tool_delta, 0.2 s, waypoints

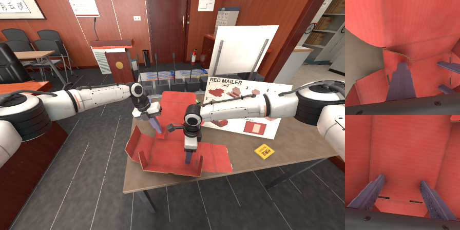R 76 533 303, 0 100 0, 10 0 99, 82. L -70 482 407, 34 94 -4, 93 -35 -9, 0. Base. Head -4 42. Camera 548, 0 67 74, 100 0 0

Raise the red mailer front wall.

R500500505499500501501 L511508521491500500500 B500500500
